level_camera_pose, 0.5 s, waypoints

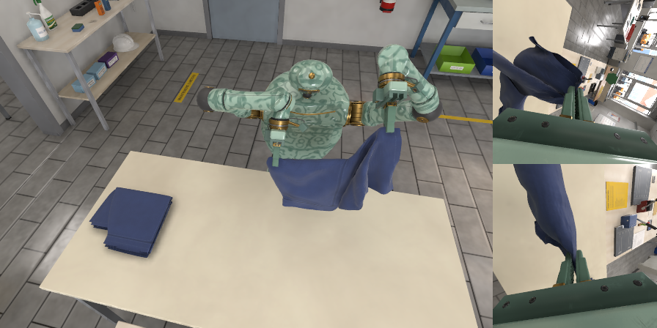R 83 758 674, -8 86 -51, -11 -51 -85, 6. L 394 566 624, -10 60 -80, -8 -80 -59, 3. Base. Camera 1106, -2 75 66, 100 3 0
R521689419492586449489449415006 L598641406490560420492420441003 B500500500

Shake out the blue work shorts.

R527690427493587451489450414004 L605641414490558419493419442000
